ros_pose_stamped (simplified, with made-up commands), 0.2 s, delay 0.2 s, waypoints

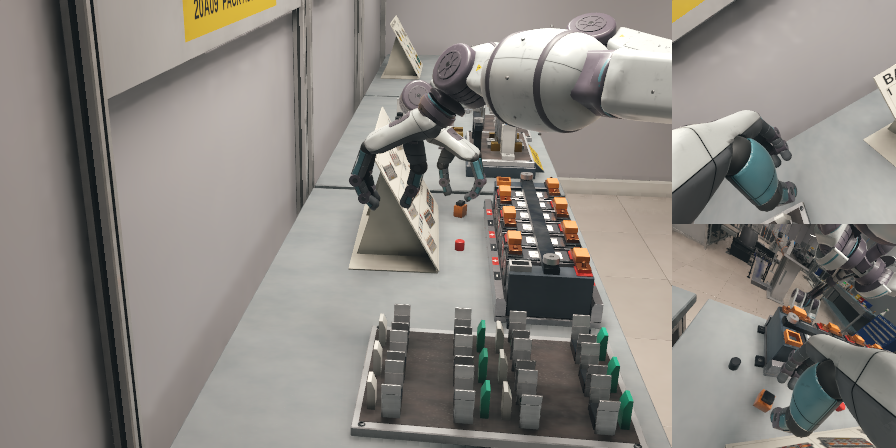R 724 -419 56, 0 0 -100, -91 42 0, 40, tips 22 28 153, 33 89 154, 9 88 154. L 856 162 228, 2 -6 -100, -100 0 -2, 34, tips 21 -30 153, 34 -85 155, 10 -85 155. Base. Camera 767 1446 660, 13 -93 -35, -99 -14 0
right_pose: {position: {x: 0.7244, y: -0.4192, z: 0.0565}, orientation: {x: 0.540, y: -0.842, z: 0.001, w: 0.000}}
right_gripper: {position: 0.0399}
right_thumb: {thumb_x: 0.0215, thumb_y: 0.0282, thumb_z: 0.1528}
right_index: {index_x: 0.0333, index_y: 0.0887, index_z: 0.1545}
right_middle: {middle_x: 0.0088, middle_y: 0.0884, middle_z: 0.1542}
left_pose: {position: {x: 0.8560, y: 0.1622, z: 0.2278}, orientation: {x: 0.708, y: -0.706, z: 0.026, w: 0.013}}
left_gripper: {position: 0.0344}
left_thumb: {thumb_x: 0.0214, thumb_y: -0.0304, thumb_z: 0.1533}
left_index: {index_x: 0.0339, index_y: -0.0854, index_z: 0.1549}
left_middle: {middle_x: 0.0095, middle_y: -0.0851, middle_z: 0.1549}
base: {forward: 0.0000, left: 0.0000, turn_left: 0.000}

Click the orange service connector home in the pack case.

right_pose: {position: {x: 0.7185, y: -0.4326, z: 0.0205}, orientation: {x: 0.525, y: -0.851, z: 0.001, w: 0.000}}
right_gripper: {position: 0.0217}
right_thumb: {thumb_x: 0.0221, thumb_y: 0.0432, thumb_z: 0.1500}
right_index: {index_x: 0.0333, index_y: 0.0813, index_z: 0.1530}
right_middle: {middle_x: 0.0088, middle_y: 0.0811, middle_z: 0.1517}
left_pose: {position: {x: 0.8559, y: 0.1608, z: 0.2274}, orientation: {x: 0.708, y: -0.706, z: 0.026, w: 0.013}}
left_gripper: {position: 0.0341}
left_thumb: {thumb_x: 0.0218, thumb_y: -0.0305, thumb_z: 0.1532}
left_index: {index_x: 0.0339, index_y: -0.0854, index_z: 0.1548}
base: {forward: 0.0003, left: 0.0005, turn_left: 0.000}
